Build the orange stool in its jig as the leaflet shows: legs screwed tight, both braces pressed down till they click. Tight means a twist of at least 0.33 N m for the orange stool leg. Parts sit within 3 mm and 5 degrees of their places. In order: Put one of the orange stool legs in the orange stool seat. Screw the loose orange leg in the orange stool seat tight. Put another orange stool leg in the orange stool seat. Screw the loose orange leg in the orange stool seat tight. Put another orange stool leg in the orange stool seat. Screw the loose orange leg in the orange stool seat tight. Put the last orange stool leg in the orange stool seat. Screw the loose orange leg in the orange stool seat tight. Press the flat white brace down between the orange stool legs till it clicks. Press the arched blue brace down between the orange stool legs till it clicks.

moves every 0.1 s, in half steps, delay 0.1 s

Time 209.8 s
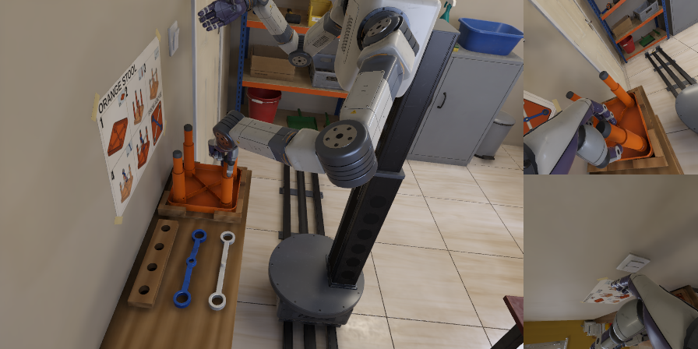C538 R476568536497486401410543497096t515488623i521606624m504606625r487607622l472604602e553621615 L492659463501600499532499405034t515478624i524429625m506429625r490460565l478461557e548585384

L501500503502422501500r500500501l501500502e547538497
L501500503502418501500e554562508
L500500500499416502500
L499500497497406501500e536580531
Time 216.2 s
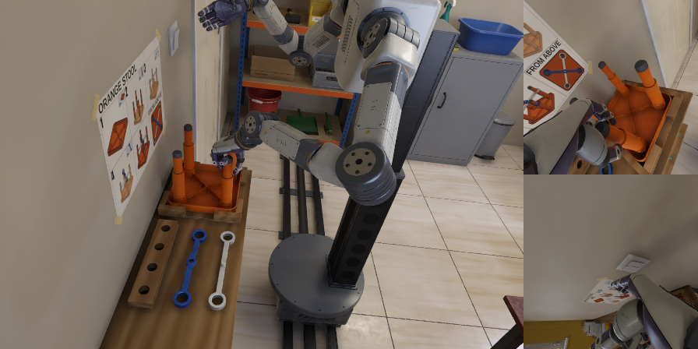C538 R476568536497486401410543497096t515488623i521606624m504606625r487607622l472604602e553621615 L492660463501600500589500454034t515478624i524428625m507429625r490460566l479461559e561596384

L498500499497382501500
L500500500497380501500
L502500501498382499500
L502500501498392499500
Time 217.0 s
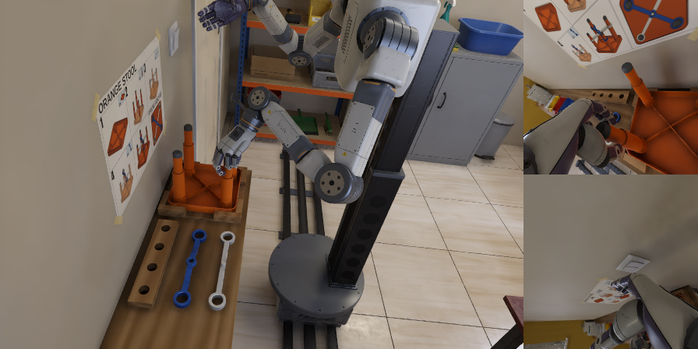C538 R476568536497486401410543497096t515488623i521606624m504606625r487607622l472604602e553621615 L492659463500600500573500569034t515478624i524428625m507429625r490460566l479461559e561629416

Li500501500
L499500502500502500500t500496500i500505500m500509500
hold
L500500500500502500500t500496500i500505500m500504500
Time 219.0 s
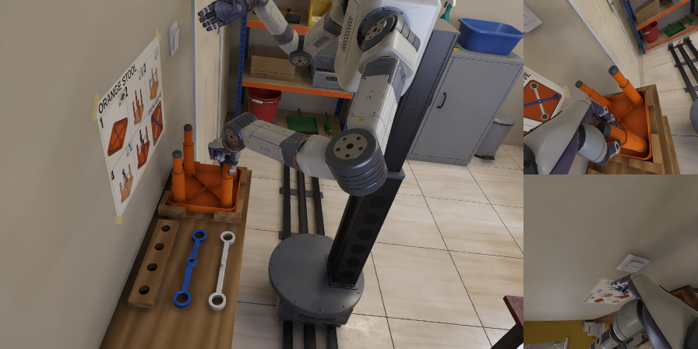C538 R476568536497486401410543497096t515488623i521606624m504606625r487607622l472604602e554621615 L492660463500600499541499409019t516471624i524436625m506437625r490459557l478459551e554588383

L500502500503596499500r500499499
L500502500501604498500m500507498
L499502502501612498500t499485496r500499499
L499502502501616498500
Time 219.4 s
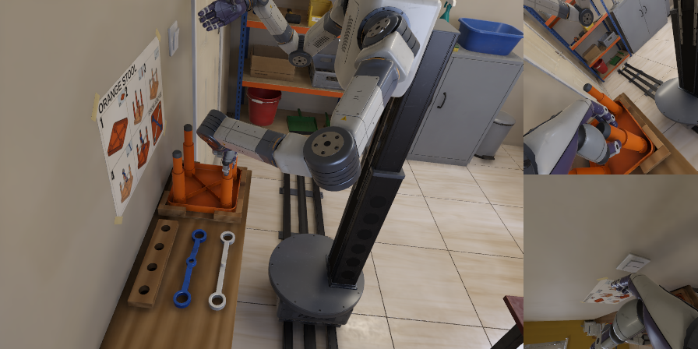C538 R476568536497486401410543497096t515488623i521606624m504606625r487607622l472604602e554621615 L492660463499600500474500404019t516471624i524436625m506436625r490458556l478459551e544592389

L499502502500618500500t499486496i499507498
L499502502498596499500t499487496m500506498
L499502502498556499500i499506498
hold
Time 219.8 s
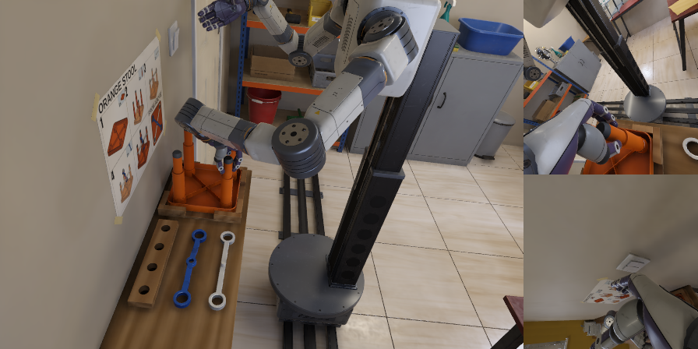C538 R476568536497486401410543497096t515488623i521606624m504606625r487607622l472604602e553621615 L492660463500600501416500446019t516471624i524437625m506437625r490457556l478459551e530596401

L500502500498502499500
hold
L500502500t499488497m500505498
L500502500498498499500t499496499i500502499m500502499
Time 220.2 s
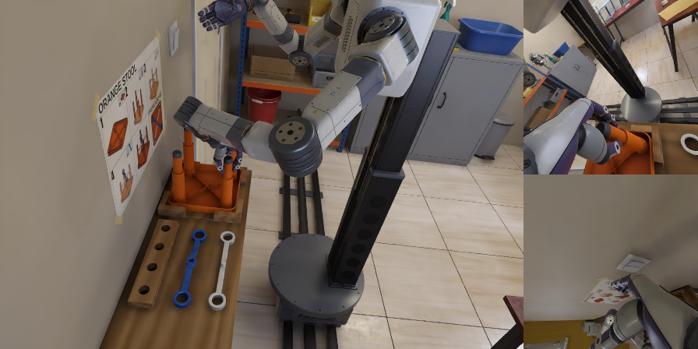C538 R476568536497486401410543497096t515488623i521606624m504606625r487607622l472604602e554621615 L492660463500600500415500448019t516471624i524436625m506437625r490457556l478459551e528596403

L500502500500490500500t500501500i500499500m500499500
L500502500500454500500t500503500i500497500m500497500
L500502500500412500500t500505500i500495500m500495500e554490447
L501500498500390500500t500506500i500493500m500493500r500501502l501502502
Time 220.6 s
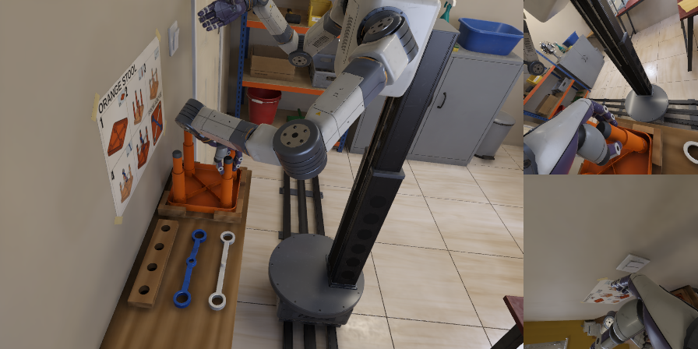C538 R476568536497486401410543497096t515488623i521606624m504606625r487607622l472604602e554621615 L492660463500600500422500437023t516473624i524435625m507435625r490457556l478459551e531596401

L501498496499386502500t500504500i500495500m500495500r500502506l501502505
L503498499499390502500t499501500r500501505l501502505
L500498500501398503500r500501503
L500500500502404501500r500502503l500500502
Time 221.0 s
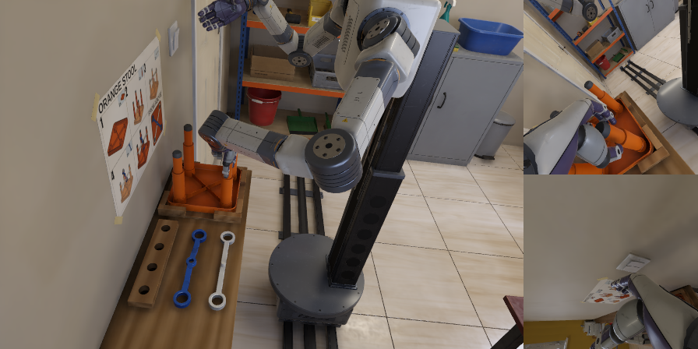C538 R476568536497486401410543497096t515488623i521606624m504606625r487607622l472604602e553621615 L492660463500600499489499401034t516478624i524428625m507429625r490459561l479461555e545592389

L500498500502410501500r500502503l500500502
L501498503501416503500r500501503e551512488
L501498503501414503500l500500502e562550504
L503500503500410500500r500499502e568582523
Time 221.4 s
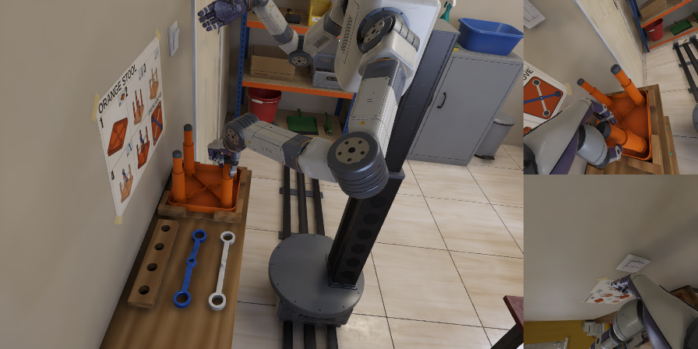C538 R476568536497486401410543497096t515488623i521606624m504606625r487607622l472604602e553621615 L492660463501600500557499418034t515478624i524428625m507429625r490461564l479461558e555590383

L500500500500404500500e562594540
L499500497497394501500l500500501
L499500497497386501500
L498500499497382501500
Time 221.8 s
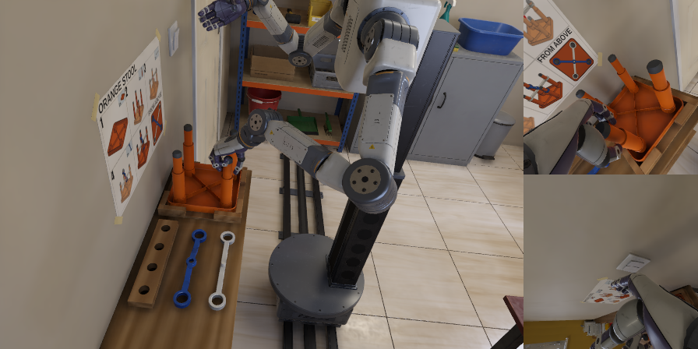C538 R476568536497486401410543497096t515488623i521606624m504606625r487607622l472604602e553621615 L492660463501600500597499475034t515478624i524428625m507429625r490460566l478461559e568608390

L500500500497382501500
L500500500497382501500e487596637
L501500503496396499500
L503500503497436497500
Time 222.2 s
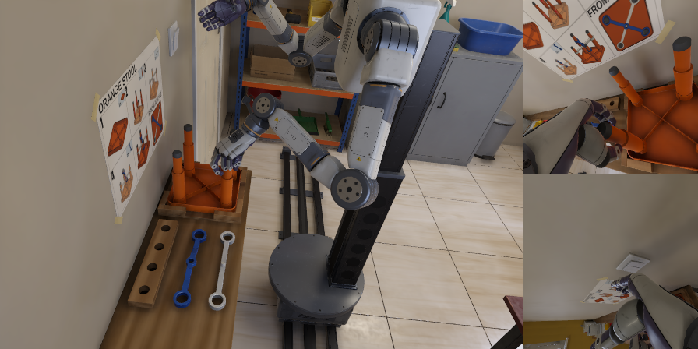C538 R476568536497486401410543497096t515488623i521606624m504606625r487607622l472604602e553621615 L492660463499600501589500545034t515478624i524428625m507429625r490460566l478461560e570629413

hold
hold
hold
hold
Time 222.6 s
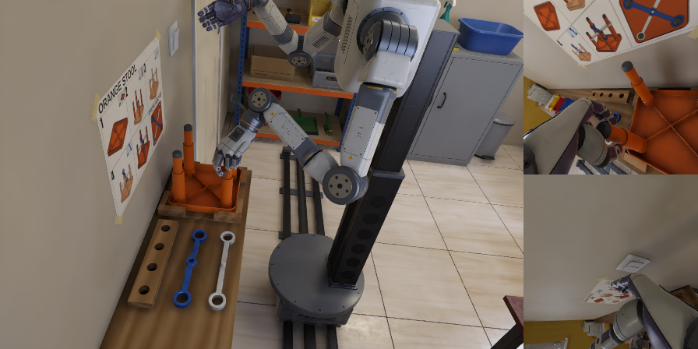C538 R476568536497486401410543497096t515488623i521606624m504606625r487607622l472604602e553621615 L492660463500600500573500568034t515478624i524428625m507429625r490460566l478461560e568635424

Lt500492500i500507500m500508500
L497500501500502500500t500496500i499501500m500501500
Lt501486497i499506499m499506498r500500498l501500498
L500500500500502500500t500496500i500504500m500505500r499500500l501500500
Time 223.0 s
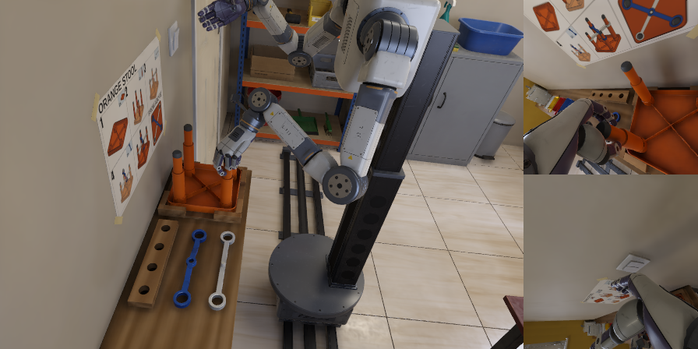C538 R476568536497486401410543497096t515488623i521606624m504606625r487607622l472604602e553621615 L492660463500600500574500568026t515473624i524432625m507432625r490460566l478461560e568635424

L500500500500504500500t500502501i500503501m500503501r500500501
L500500500500510500500t501496499i500501500m500501500r500500501
L500502500500546500500t502481494i499506498m500505497r500499498l500499498
L500504500500586500500t502476492i499508497m500507496r500500497l500500497e518440392
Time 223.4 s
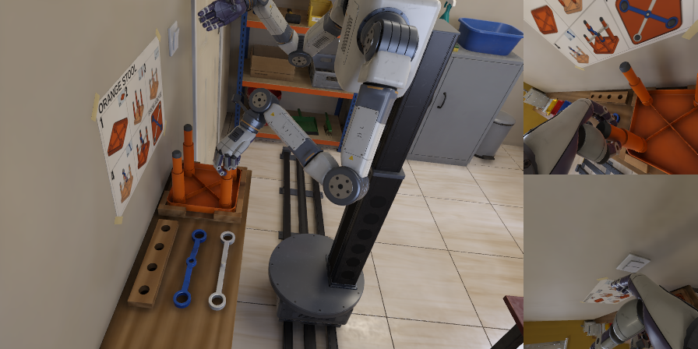C538 R476568536497486401410543497096t515488623i521606624m504606625r487607622l472604602e553621615 L492660463500600500576500565023t515472625i524434626m506435625r490460566l479461560e568634423

L499504497500608500500t502477492i499509497m500508497r500500497
L499504497502606501500t501476490i498511496m500509496r500500497l501500498
L498502499502570501500t498473489i498514496m500510496r500500497l501499498
Lt495473488i498515495m500510496r500500497l501499498
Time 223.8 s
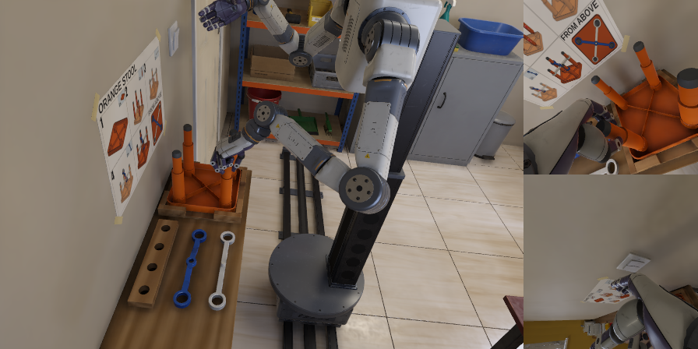C538 R477568536497486401410543497096t515488623i521606624m504606625r487607622l472604602e553621615 L492660462500600499600500498017t522467623i523433625m506437624r490460562l479461556e570620400

L498502506503506499500t493474489i499516495r500500497l500500498
Lt492473488l500500498
L499502504r500499497l500500498
Lt491473488l500499498
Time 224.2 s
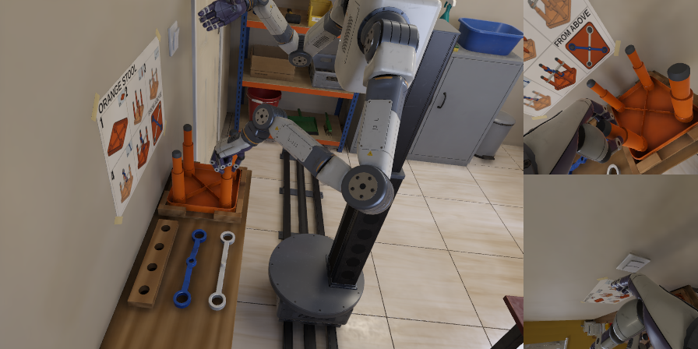C538 R476568536497486401410543497096t515488623i521606624m504606625r487607622l472604602e553621615 L492660462500600500600500492017t522467623i523433625m505437624r490460559l479460553e570616397

L499502504500526500500
L498504506500570500500
L499504504501578498500t490473488r499499499l500499499
L499504504503548499500
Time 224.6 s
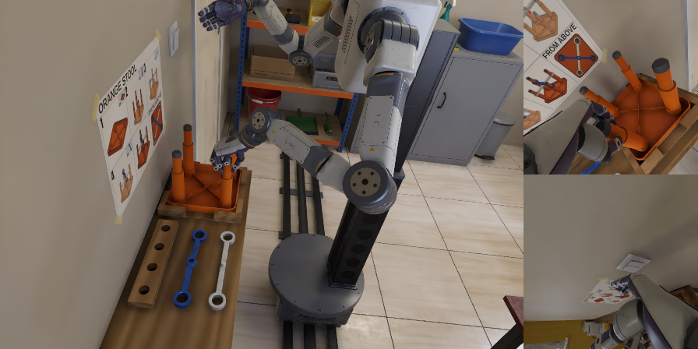C538 R476568536497486401410543497096t515488623i521606624m504606625r487607622l472604602e553621615 L492660462500600499593500464017t522467623i523433625m505437624r490459557l479459552e569610392

Lt487474488r499499499
Lt485474488m501507497r500499499
Lt484474487
L501504504503508499500t483474487
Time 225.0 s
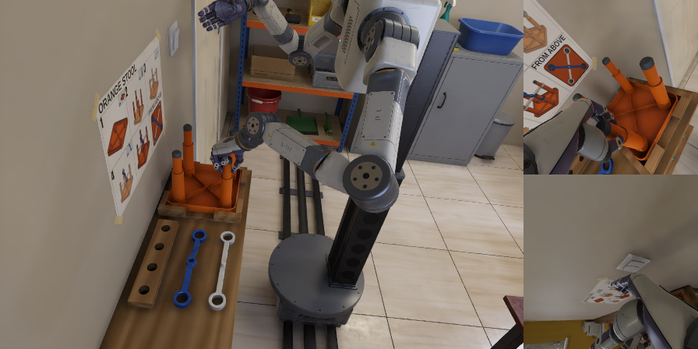C538 R476568536497486401410543497096t515488623i521606624m504606625r487607622l472604602e553621615 L492660462500600499589500454016t524467623i523433625m505438623r490458556l478458551e567605388

L501504504503534499500
L499504504501558498500
L499504504500548500500
hold
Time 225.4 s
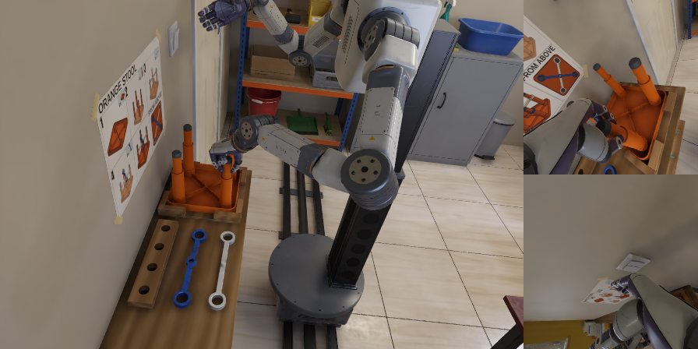C538 R476568536497486401410543497096t515488623i521606624m504606625r487607622l472604602e553621615 L491660462500600499575500434015t526466622i523433625m504440623r490457556l478458551e564600386

hold
L502502507501506498500
hold
hold
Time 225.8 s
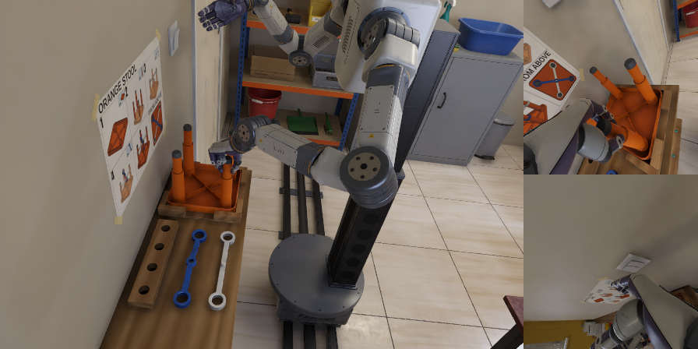C538 R476568536497486401410543497096t515488623i521606624m504606625r487607622l472604602e553621615 L491660462499600499572500431014t527466622i523433625m504440623r490457556l478458551e563598385

hold
L502504507501530498500
L502504507501550498500
L502504507501542498500
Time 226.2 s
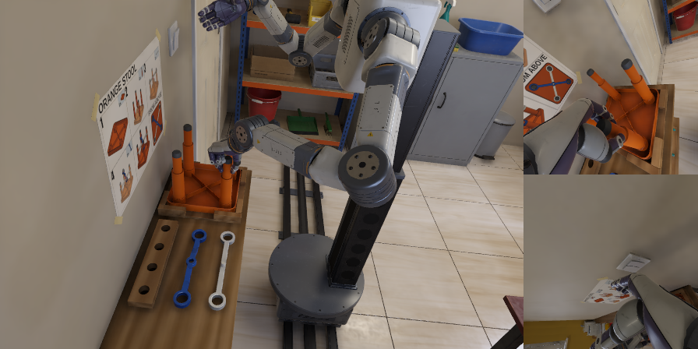C538 R476568536497486401410543497096t515488623i521606624m504606625r487607622l472604602e553621615 L491661462499600499564500424013t528465622i523432625m504442623r490457556l478458551e562597385

hold
hold
hold
hold
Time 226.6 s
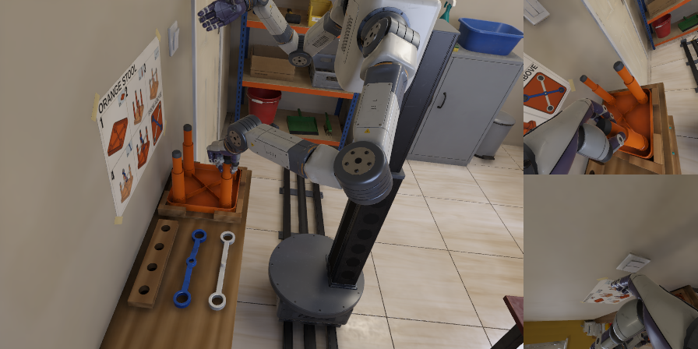C538 R476568536497486401410543497096t515488623i521606624m504606625r487607622l472604602e553621615 L491661462499600499555500417012t530464621i523432625m504443622r490457556l478458551e559595384

Lt491488496i500509498m501501499
L506500508t499500500i500500501m500499500
L506482508t499502500i500498500m500498500
L502462505501502498500t498504500i500496499m500495500
L491450490501494498500t494510501i500493499m500488501r500501502l500501501
L479454470500486500500t491514503i500493500m501486502r500502506l501503503
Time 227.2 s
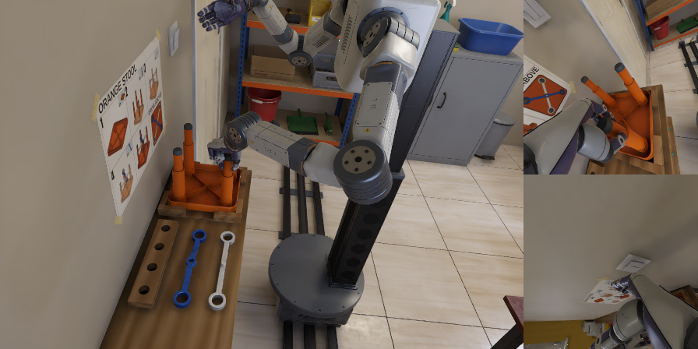C538 R476568536497486401410543497096t515488623i521606624m504606625r487607622l472604602e553621615 L491659462500600500555500416016t531466621i523429626m504441622r490457556l478458551e559594384

L472486446500474500500t489514503i500498501m502489503r500501505l501502505
L471520429500466500500t489506502i500503501m502495502r500501503l500501503
L483538420500462500500t493501500r500500502l500500502
L496540418500462500500t496498500r500500502l500500502
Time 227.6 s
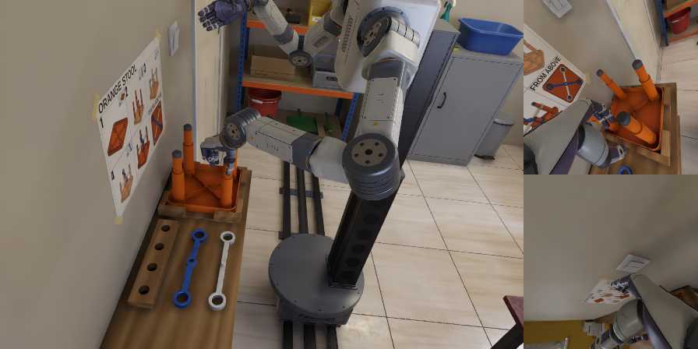C538 R476568536497486401410543497096t515488623i521606624m504606625r487607622l472604602e553621615 L486654453500600500568500427041t519482625i523425626m506427625r490459561l479461555e561589381

L509540418500462500500r500500502
L514538420500462500500r500500502
L517538419500462500500r500500502l500500502
L519540418500462500500r500500502
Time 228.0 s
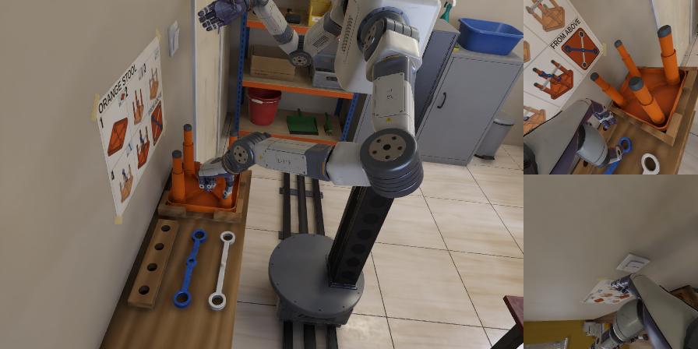C538 R476568536497486401410543497096t515488623i521606624m504606625r487607622l472604602e553621615 L486661438500600500583500445038t515480624i523427626m506427625r490459563l478461557e568583377

L519540418498462499500r500500502
L519540418498462499500l501500501
L519544420499462502500
L517550425499464502500
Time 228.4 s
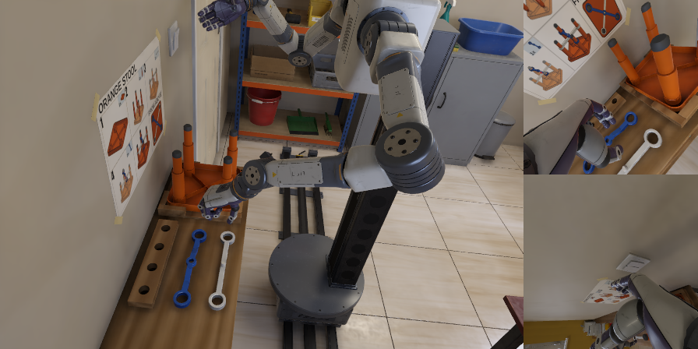C538 R476568536497486401410543497096t515488623i521606624m504606625r487607622l472604602e553621615 L490669421501600500595499469038t515480625i523427626m506427625r490459566l478461559e574578375

L514560441500472500500
L510562459500480500500
L505556479
L501542492498496499500
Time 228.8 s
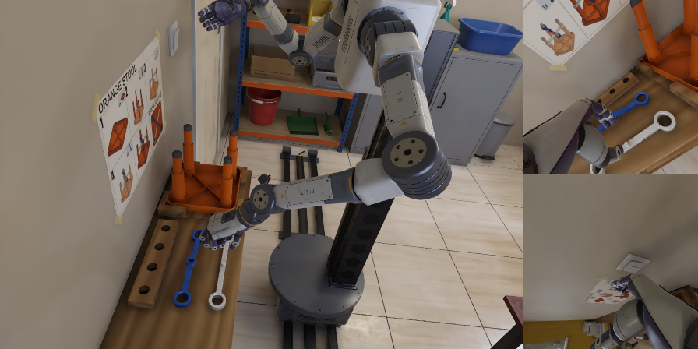C538 R476568536497486401410543497096t515488623i521606624m504606625r487607622l472604602e553621615 L493680407500600500600500491038t515480625i523427626m506427625r490459566l479461559e578584377

L498524499
L500510500
hold
hold
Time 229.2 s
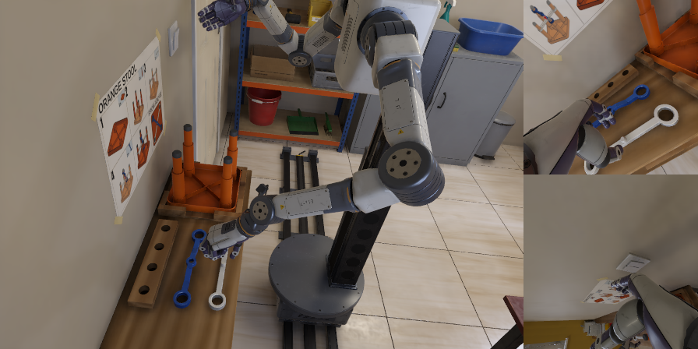C538 R476568536497486401410543497096t515488623i521606624m504606625r487607622l472604602e553621615 L494688405500600500600500495038t515480625i523427626m506427625r490459566l479461559e579589379

L500500500
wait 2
L500520500
L499540502
L501552503
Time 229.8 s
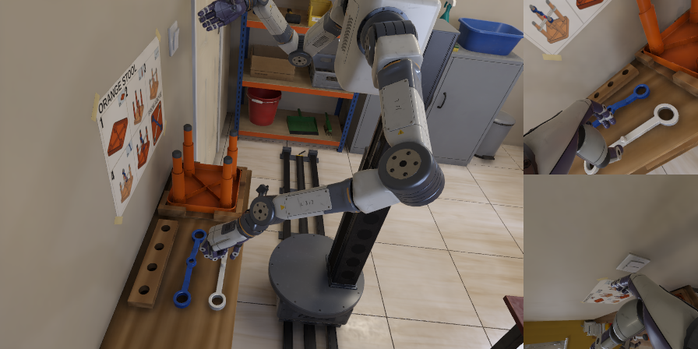C538 R476568536497486401410543497096t515488623i521606624m504606625r487607622l472604602e553621615 L494689405500600500600500495038t515480625i523427626m506427625r490459566l479461559e579591379

L499550502
L500540500
L500526500
L500514500
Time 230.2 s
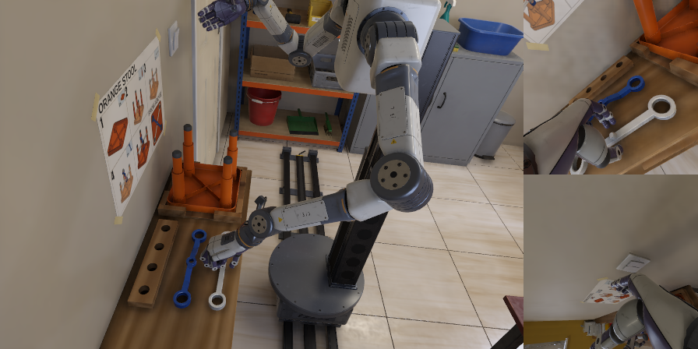C538 R476568536497486401410543497096t515488623i521606624m504606625r487607622l472604602e553621615 L494699405500600500600500495038t515480625i523427626m506427625r490459566l479461559e579599383

hold
L503506499500500500500i501499500
hold
Li501498500
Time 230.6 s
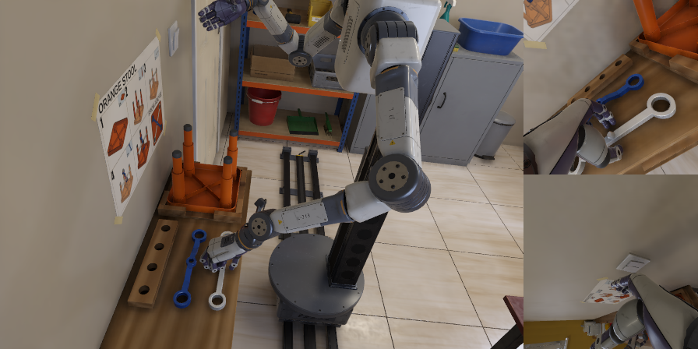C538 R476568536497486401410543497096t515488623i521606624m504606625r487607622l472604602e553621615 L494700405500600500600500495037t515480624i524428626m506427625r490459566l479461559e578600384

L500506500
Lt499500500
hold
Lt499500500
L500504500t499495500i500505500m500505500
L500500500
L501498498i500505500m500505500
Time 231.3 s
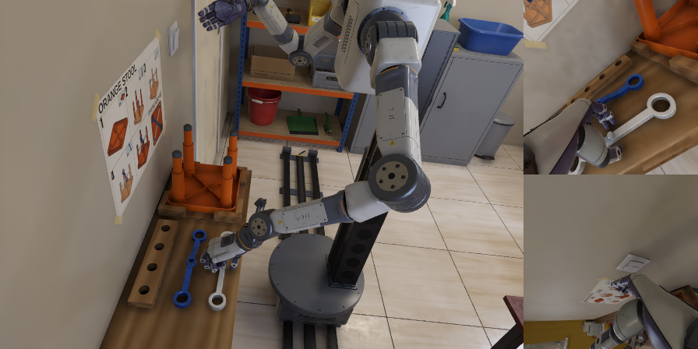C538 R476568536497486401410543497096t515488623i521606624m504606625r487607622l472604602e553621615 L494700405500600500600500495035t515479625i524429626m506429625r490459566l479461559e578600384

Lt500495500i500506500m500505500
L500498500t500495500i500505500m500505500
Lt500495500i500506500m500505500
Lt500495500i500506500m500505500
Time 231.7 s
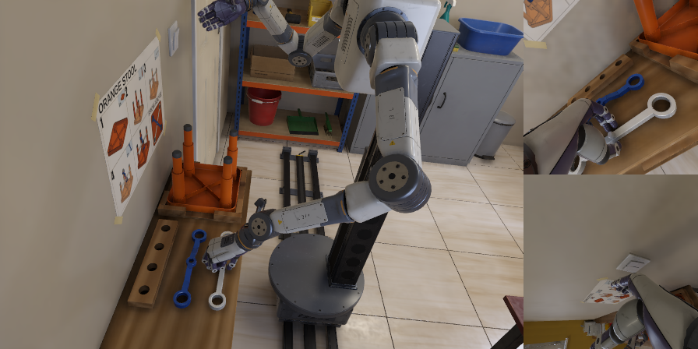C538 R476568536497486401410543497096t515488623i521606624m504606625r487607622l472604602e553621615 L494700405500600500600500495023t515473625i524435626m506435625r490459566l479461559e579599383

Lt500495500i500506500m500505500
Lt500495500i500506500m500505500
Lt500495500i500506500m500505500
Lt500500499i499501500m500505500
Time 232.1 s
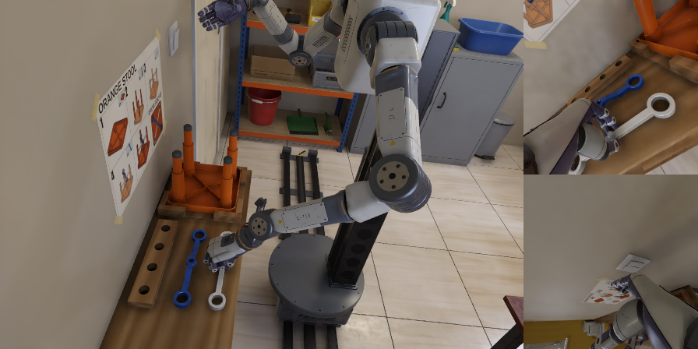C538 R476568536497486401410543497096t515488623i521606624m504606625r487607622l472604602e553621615 L494700405500600500600500495011t515468625i524442626m506441626r490459566l479461559e579599383

Lt501493498i499504498m500502499
Lt502484495i498507497m500505497r500500498l500500498
L500498500t502476492i498510496m500507495r500500497
L500478500t502476491i498511496m499509495l501500497
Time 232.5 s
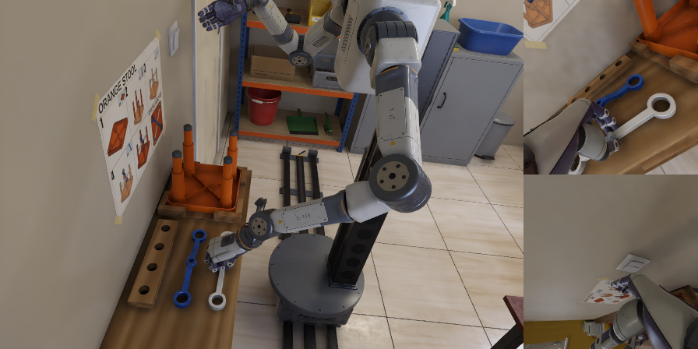C538 R476568536497486401410543497096t515488623i521606624m504606625r487607622l472604602e553621615 L494700405500600500600500495009t515467625i524443626m506443625r490459565l479461558e579599383

L500456500i498512496m499510495r500500497
L497430508500498500500t503478492r500500497l501499498
L492416516500494500500l500500498e498444474
L481408536500490500500r500500497l500500498
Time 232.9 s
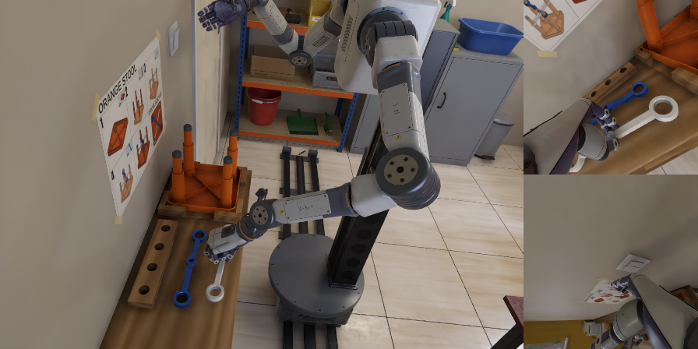C538 R476568536497486401410543497096t515488623i521606624m504606625r487607622l472604602e553621615 L493689406500600500600500496008t514466624i525443626m506442625r490459561l479460555e580594380

L474410552500486500500
L467410567500482500500r500499497l500499498
L465414571500480500500
L465416571502480501500
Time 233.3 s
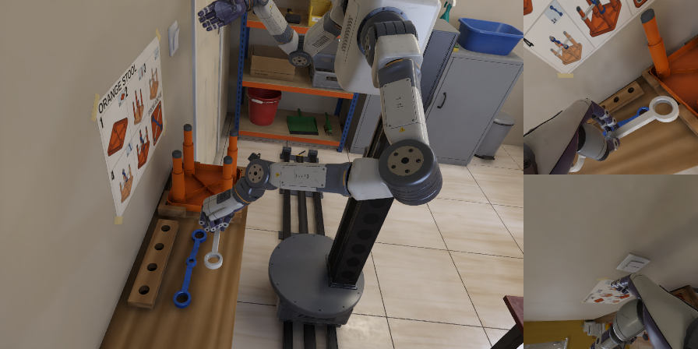C538 R476568536497486401410543497096t515488623i521606624m504606625r487607622l472604602e553621615 L488671417500600500600500507008t514466624i525443626m506442625r490459558l479460553e578588378

L465414571500480500500r499499498l500499499
L466416575501478498500
L467420578501478498500
L468428586500476500500
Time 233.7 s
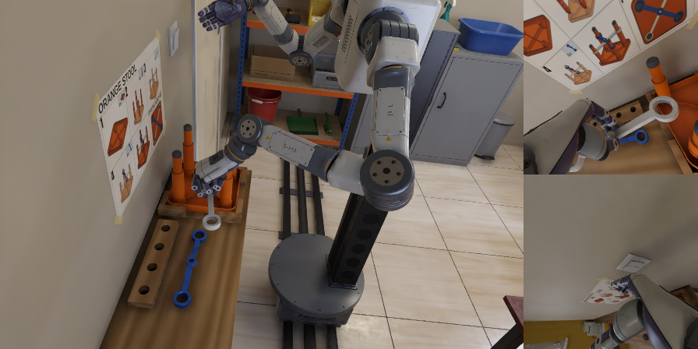C538 R476568536497486401410543497096t515488623i521606624m504606625r487607622l472604602e553621615 L481653432500600500598500522008t514466624i525443626m506442625r490458557l478459552e572598383

L471438592498474499500
L477452600500470500500
L480464607500468500500e403562606
L485478613501468498500
